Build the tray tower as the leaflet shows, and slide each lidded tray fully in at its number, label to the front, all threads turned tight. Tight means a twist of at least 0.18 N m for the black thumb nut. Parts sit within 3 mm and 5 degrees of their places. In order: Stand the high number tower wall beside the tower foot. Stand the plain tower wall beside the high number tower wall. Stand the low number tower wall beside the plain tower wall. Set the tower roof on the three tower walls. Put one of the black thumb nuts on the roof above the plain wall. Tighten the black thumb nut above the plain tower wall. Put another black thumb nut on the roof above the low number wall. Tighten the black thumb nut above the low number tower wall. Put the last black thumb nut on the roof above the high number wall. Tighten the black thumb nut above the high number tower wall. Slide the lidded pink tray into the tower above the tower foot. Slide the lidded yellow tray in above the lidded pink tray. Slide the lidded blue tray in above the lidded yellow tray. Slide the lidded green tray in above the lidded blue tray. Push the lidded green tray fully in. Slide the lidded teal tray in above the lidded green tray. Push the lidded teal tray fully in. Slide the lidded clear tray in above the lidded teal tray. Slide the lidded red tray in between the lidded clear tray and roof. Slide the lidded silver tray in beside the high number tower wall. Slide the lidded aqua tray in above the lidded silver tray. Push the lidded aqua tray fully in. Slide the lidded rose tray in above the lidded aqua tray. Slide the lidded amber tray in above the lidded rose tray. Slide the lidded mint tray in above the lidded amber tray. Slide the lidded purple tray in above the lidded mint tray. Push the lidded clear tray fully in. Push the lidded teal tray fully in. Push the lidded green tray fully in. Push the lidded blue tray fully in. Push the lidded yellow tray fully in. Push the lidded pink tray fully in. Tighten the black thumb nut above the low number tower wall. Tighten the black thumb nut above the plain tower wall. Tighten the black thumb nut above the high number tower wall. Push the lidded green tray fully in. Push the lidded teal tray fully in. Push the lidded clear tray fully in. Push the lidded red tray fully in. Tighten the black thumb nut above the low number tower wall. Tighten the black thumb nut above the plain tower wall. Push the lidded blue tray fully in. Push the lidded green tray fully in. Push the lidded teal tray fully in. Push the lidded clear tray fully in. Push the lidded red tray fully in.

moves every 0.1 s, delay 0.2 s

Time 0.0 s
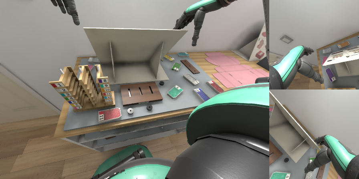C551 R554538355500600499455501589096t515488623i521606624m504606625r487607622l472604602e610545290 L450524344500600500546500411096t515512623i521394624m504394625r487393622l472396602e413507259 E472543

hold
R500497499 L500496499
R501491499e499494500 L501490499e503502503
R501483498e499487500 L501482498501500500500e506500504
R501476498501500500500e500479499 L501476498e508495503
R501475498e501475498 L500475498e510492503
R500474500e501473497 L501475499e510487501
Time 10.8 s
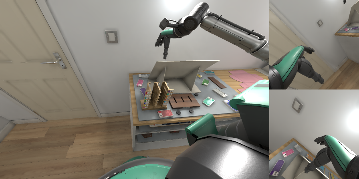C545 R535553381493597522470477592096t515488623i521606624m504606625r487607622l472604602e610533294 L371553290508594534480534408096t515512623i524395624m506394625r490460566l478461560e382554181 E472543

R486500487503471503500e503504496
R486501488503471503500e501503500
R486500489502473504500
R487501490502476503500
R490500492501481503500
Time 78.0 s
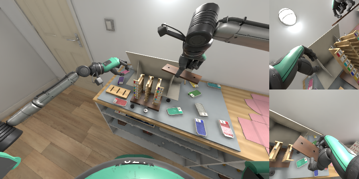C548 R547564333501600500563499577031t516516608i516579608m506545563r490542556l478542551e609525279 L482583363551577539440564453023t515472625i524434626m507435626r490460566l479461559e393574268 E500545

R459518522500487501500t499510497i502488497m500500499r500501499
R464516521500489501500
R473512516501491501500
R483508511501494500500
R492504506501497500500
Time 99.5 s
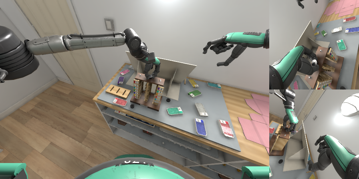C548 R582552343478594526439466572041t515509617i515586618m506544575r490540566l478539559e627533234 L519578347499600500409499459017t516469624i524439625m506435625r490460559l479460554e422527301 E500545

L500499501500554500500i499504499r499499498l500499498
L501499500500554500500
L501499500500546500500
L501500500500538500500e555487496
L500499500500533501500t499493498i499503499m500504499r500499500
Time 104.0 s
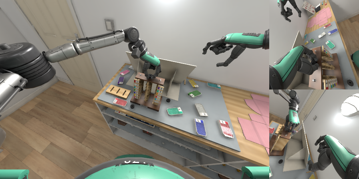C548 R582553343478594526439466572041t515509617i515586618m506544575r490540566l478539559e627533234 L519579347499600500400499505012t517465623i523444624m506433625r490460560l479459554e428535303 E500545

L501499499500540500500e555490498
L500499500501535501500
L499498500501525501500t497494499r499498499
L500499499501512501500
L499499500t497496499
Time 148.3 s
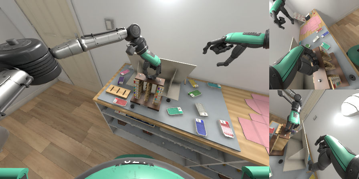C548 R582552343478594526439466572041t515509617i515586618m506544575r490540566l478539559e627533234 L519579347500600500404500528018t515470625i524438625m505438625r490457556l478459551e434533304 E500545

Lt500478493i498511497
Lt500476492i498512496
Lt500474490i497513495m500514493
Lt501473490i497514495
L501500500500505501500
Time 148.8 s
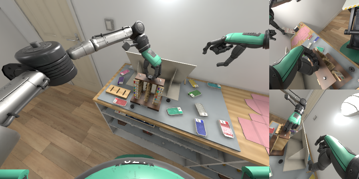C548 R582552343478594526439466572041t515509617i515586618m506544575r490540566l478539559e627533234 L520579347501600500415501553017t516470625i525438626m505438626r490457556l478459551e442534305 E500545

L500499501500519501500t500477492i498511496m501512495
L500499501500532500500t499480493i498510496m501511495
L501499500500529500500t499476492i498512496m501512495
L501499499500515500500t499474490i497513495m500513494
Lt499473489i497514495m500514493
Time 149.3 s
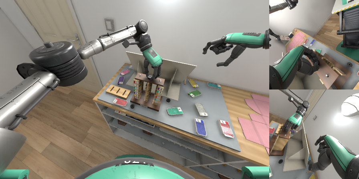C548 R582552343478594526439466572041t515509617i515586618m506544575r490540566l478539559e627533234 L519579347500600500431500572017t516470625i524438625m506439625r490457556l478459551e454534304 E500545

hold
hold
hold
L500499500500502501500
L500499500500508501500
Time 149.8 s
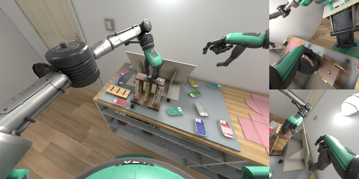C548 R582552343478594526439466572041t515509617i515586618m506544575r490540566l478539559e627533234 L520579347501600500441501581017t517470624i524437625m506438625r490457556l478459551e461534303 E500545

L500499500500513500500
L500499498500511500500t498474490
hold
hold
L498499500500501500500
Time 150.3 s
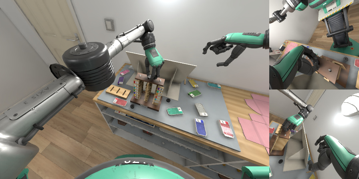C548 R582552343478594526439466572041t515509617i515586618m506544575r490540566l478539559e626533234 L519579347501600500453501588017t517470624i524437625m506439625r490457556l478459551e474532298 E500545

hold
L500499499t496474490
hold
hold
Lt496476491i498513496m500513494
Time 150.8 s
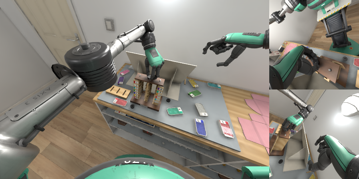C548 R582552343478594526439466572041t515509617i515586618m506544575r490540566l478539559e627533234 L519579347500600500453500588017t517470624i524437625m506439625r490457556l478459551e474532298 E500545

Lt498489497i499506499m500506498
Lt500501500i500499500m499500500e496500502
Lt500501500m500499500
Lt500501500i500498500m500498500
Lt500501500i500498500m501498500
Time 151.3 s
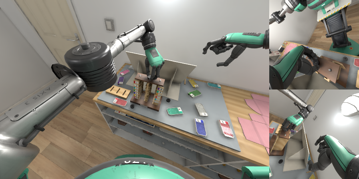C548 R582552343478594526439466572041t515509617i515586618m506544575r490540566l478539559e627533234 L519579347500600500453500588019t517471625i525437626m506438626r490457556l478459551e474532298 E500545

Lt500503500i499496500m500496500
Lt499508499i499492499m500490499r500502503l500501502
Lt498506500i499494500m500490499r500503504l500502505
Lm500494500r500502507l500501504
Lm500499500r500500504
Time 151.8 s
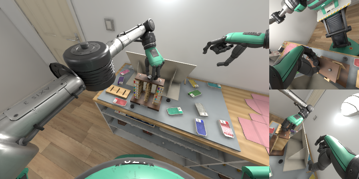C548 R582552343478594526439466572041t515509617i515586618m506544575r490540566l478539559e627533234 L519578347500600500453500589035t517478624i524428625m506428625r490459558l478460553e473532298 E500545

L500500501500495500500r500500503l500500502
L500500500500489500500m500501500r500500502
L499499499500485500500m500501500r500500502
L499499499500484500500r500500502l501500502
L500499499500483500500r500500502
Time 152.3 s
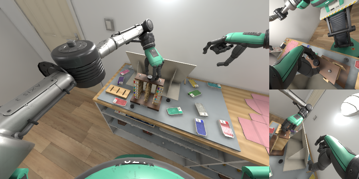C548 R582552343478594526439466572041t515509617i515586618m506544575r490540566l478539559e627533234 L519579347500600500444500583037t516479625i524427626m506427625r490459563l478460557e465533301 E500545

L501499499501483500500
L500499500501473499500l500500501e458499504
L499500500500461499500l500501501
L498500500500454499500e446493497
L499500499500452499500
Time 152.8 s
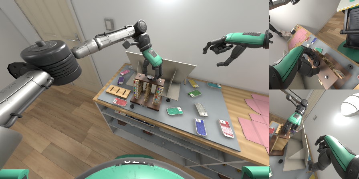C548 R582553343478594526439466572041t515509617i515586618m506544575r490540566l478539559e626533234 L519579347499600501416499553037t516479625i524427626m506427625r490459566l479460559e445534305 E500545

L500499499501452499500
L501499500501454499500e474471491
L501500499500456499500
L500500499500457499500
L500499500500465499500
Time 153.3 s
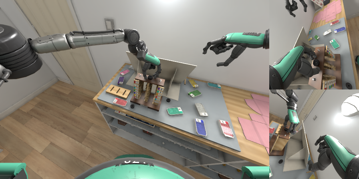C548 R582552343478594526439466572041t515509617i515586618m506544575r490540566l478539559e627533234 L519578347499600501404499470037t516479625i524427626m506427625r490459566l479461560e424525302 E500545

L500499500500482499500
hold
hold
hold
hold
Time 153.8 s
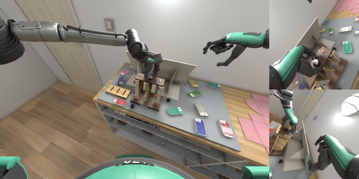C548 R582552343478594526439466572041t515509617i515586618m506544575r490540566l478539559e627533234 L519578347500600501423501436037t516479625i524427626m506427625r490459566l479461560e423514299 E500545

L501500500t499497500i500504500m500502500
L501501500t499494500i500507500m500505500
hold
L500501500500501501500t500495500i500507500m500505500
L500500499500509501500t500495500i500507500m500505500e500503501
L500499499500518500500t500498500i500507500m500505500
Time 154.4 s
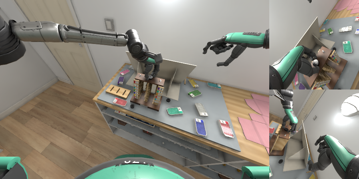C548 R582552343478594526439466572041t515509617i515586618m506544575r490540566l478539559e627533234 L520579347500600501423501436027t515474625i524433626m506431625r490459566l479461560e424514299 E500545

L499499500499523499500t500501500i500502499m500505500
L499500500499523500500t501494498i499505498m500502499
L499500500500522500500t501482495i498509497m500505498r500500498l500499498
L500500500500519500500t502473491i498514496m500508496r500500497l501500497
L500499499500512500500t501472489i497516494m500511495l501499497
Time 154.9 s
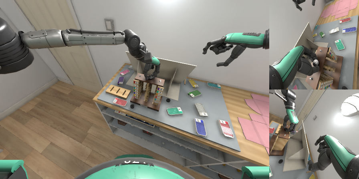C548 R582552343478594526439466572041t515509617i515586618m506544575r490540566l478539559e627533234 L519579347500600500407500462021t515473625i524438626m506437625r490459566l479461560e423521301 E500545

Lt500473490i497517494r500500497l501499497
Lr500500497
L500499500t499474490l500500498
L500499500500503500500r500500497l500500498
L500499500500520500500e509510503
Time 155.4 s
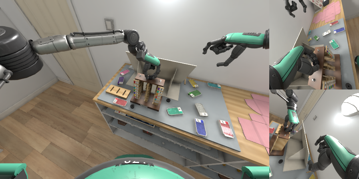C548 R582552343478594526439466572041t515509617i515586618m506544575r490540566l478539559e627533234 L519579347500600500402500479017t518470624i524438626m506438625r490459561l479460555e424526302 E500545

L500499500500536500500t498473490r500499497l500499498
L500499500500530500500
hold
L500499499500503500500t495473490r499499498l500499499
hold
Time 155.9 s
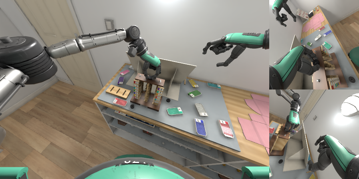C548 R582553343478594526439466572041t515509617i515586618m506544575r490540566l478539559e627533234 L519579347500600500401500515017t519470624i524438626m506438625r490459558l479459552e430531304 E500545

hold
hold
L500499500500507500500t494473490r500499499l500500499
L500499500500513500500
L500499499500510500500t493473489m500509496
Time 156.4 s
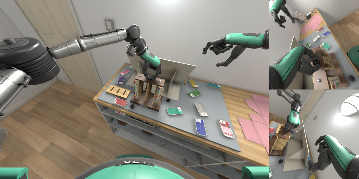C548 R582553343478594526439466572041t515509617i515586618m506544575r490540566l478539559e627533234 L519579347500600500401500517017t519470624i524438626m506438625r490458556l478458551e430532304 E500545

hold
hold
L499499500500504500500t492473489
L499499500500508500500
hold
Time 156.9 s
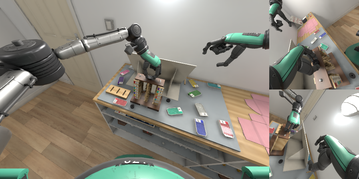C548 R582553343478594526439466572041t515509617i515586618m506544575r490540566l478539559e627533234 L519579347500600500404500529017t518470624i524438626m506438625r490457555l478458550e433533304 E500545

L501499500500503500500
L500499499t491474489i498516494
hold
hold
L500499500500505500500
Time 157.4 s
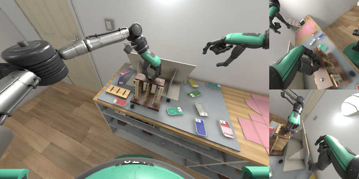C548 R582553343478594526439466572041t515509617i515586618m506544575r490540566l478539559e627533234 L519579347500600500406500535017t518470624i524438626m506438625r490457555l478458550e436534305 E500545

L500499500500509500500
L500499500501507500500
hold
hold
hold
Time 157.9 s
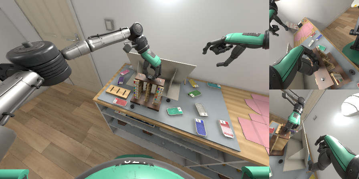C548 R582553343478594526439466572041t515509617i515586618m506544575r490540566l478539559e627533234 L519579347500600500409500542017t516470624i524439626m506437625r490457555l478458550e438534305 E500545

hold
L500499500500505500500
L500499500500508500500e510497501
L500499499499507500500
hold
hold
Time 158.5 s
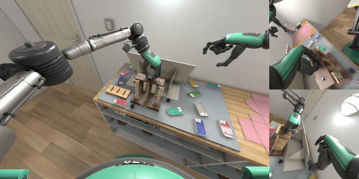C548 R582553343478594526439466572041t515509617i515586618m506544575r490540566l478539559e627533234 L519579347500600500412500547017t516470624i524439626m506437625r490457555l478458550e439534305 E500545

Lt495481494i498511497m500508497
Lt497493498i499504499m500503499
L500499500501501501500t500501500i500499500m500499500
Lt500501500i500499500
Lt499501500i500498500m500498500
Lt499502500i500498500m500498500
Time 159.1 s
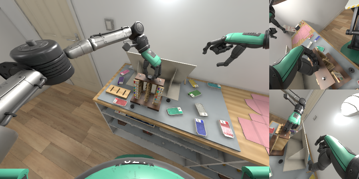C548 R582552343478594526439466572041t515509617i515586618m506544575r490540566l478539559e627533234 L519579347500600500413500549019t517471625i524438626m506437625r490457555l478458550e440533305 E500545

Lt499505499i500493499m500494499r500501502l500501501
Lt499508499i500491499m500491500r500503503l501503503
Lt499505500m500494501r500501505l500501504
Li499497500r500501504l501502504
Lt499502500i499497500m500498500r500500507l501500505
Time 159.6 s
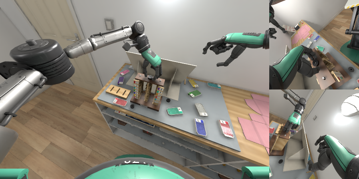C548 R582552343478594526439466572041t515509617i515586618m506544575r490540566l478539559e627533234 L519579347499600500413499550036t516479624i524428625m506427625r490460559l478460553e441533305 E500545

L500496499t499502500
L500492499m500498500l500500503
L500488500i500499500m500499500r500500502l500500502
L500485500t500501500
L500483500
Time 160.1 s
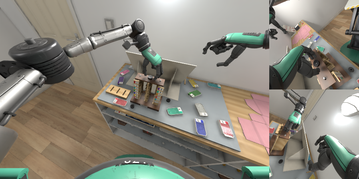C548 R582552343478594526439466572041t515509617i515586618m506544575r490540566l478539559e627533234 L519577347499600501413499550041t515481624i523425625m506425625r490460565l478461558e441532305 E500545

L500485500
L500491500
hold
hold
hold
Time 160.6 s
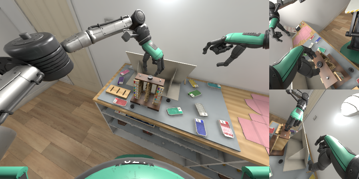C548 R582552343478594526439466572041t515509617i515586618m506544575r490540566l478539559e627533234 L519570347499600501413499550042t515482624i524425625m506425625r490460566l478461559e441529305 E500545

hold
hold
L499500499
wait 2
L500500500
hold
L500500499
L498500495
L495500489
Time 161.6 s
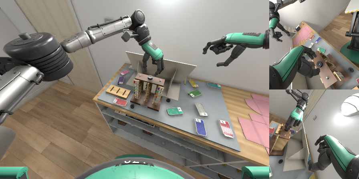C548 R582552343478594526439466572041t515509617i515586618m506544575r490540566l478539559e627533234 L519570347499600500413499550042t515482624i524425625m506425625r490460566l478461559e441530305 E500545

L490500478e472498497
L485502469e465498496
L480506464e460502493
L477511462500499499500e456504489
L474517465500498499500
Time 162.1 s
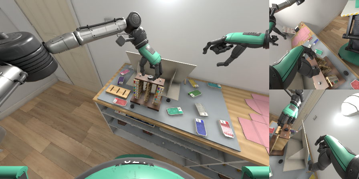C548 R582552343478594526439466572041t515509617i515586618m506544575r490540566l478539559e627533234 L514571336499600501413499550042t515482624i524425625m506425625r490460566l478461559e430529304 E500545

L472522469501496499500
L471528473502495498500
L471531477504494498500
L473535481504493498500
L475537486504493498500e470509477
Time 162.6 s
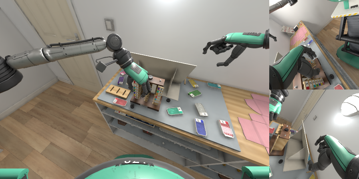C548 R582552343478594526439466572041t515509617i515586618m506544575r490540566l478539559e627533234 L500583320502600504410500544042t515482624i524425625m506425625r490460566l478461559e407533296 E500545

L480538495504493498500
L486539504504493498500
L495539514504493498500
L503536523505493499500
L508531526505494499500
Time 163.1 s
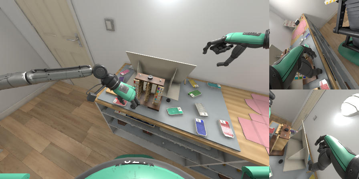C548 R582552343478594526439466572041t515509617i515586618m506544575r490540566l478539559e627533234 L490603317504599513405500531042t515482624i524425625m506425625r490460566l478461559e393540285 E500545

L510525525504495499500
L508517519503496499500e511505508
L505510512502497499500
L502504506
L501501502501500500500
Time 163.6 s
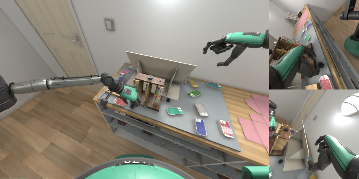C548 R582552343478594526439466572041t515509617i515586618m506544575r490540566l478539559e627533234 L493617329504598519402500522042t515482624i524425625m506425625r490460566l478461559e398547288 E500545

L500499500
hold
L500500500
L500503501
L500508502
L500513503
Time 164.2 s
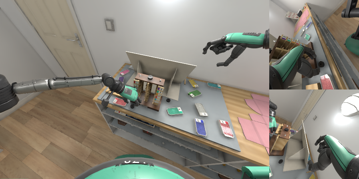C548 R582552343478594526439466572041t515509617i515586618m506544575r490540566l478539559e627533234 L494618330504598521402500521042t515482624i524425625m506425625r490460566l478461559e399547289 E500545

L500517504
L500517503
L500515501t500497500i500502500m500503500
L500510500t500495500i500505500m500505500
L500506500m500505500
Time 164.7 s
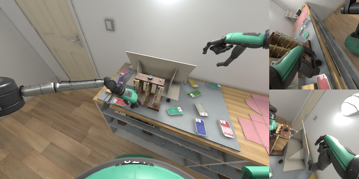C548 R582552343478594526439466572041t515509617i515586618m506544575r490540566l478539559e627533234 L494625332504598520402500521042t515482624i524425625m506425625r490460566l478461559e401551289 E500545

L500503500t500496500i500505500m500505500
Lt500496500i500505500m500505500
Li500505500m500505500
L500499500t500496500i500505500m500505500
Lt500496500i500505500m500505500
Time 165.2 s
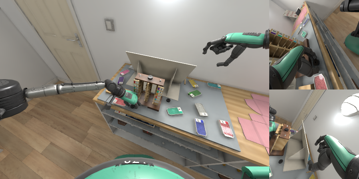C548 R582552343478594526439466572041t515509617i515586618m506544575r490540566l478539559e627533234 L494629332504598521402500521029t515476624i524432625m506432625r490460566l478461559e402553289 E500545

Lt500496500i500505500m500505500
Lt500501500i500501500m500505500
Lt500497499i500501499m500501499
L500498500t501491498i499503499m500502498r500500498l501500499
L500495500t501487497i499505499m500503498r500500497l501500497
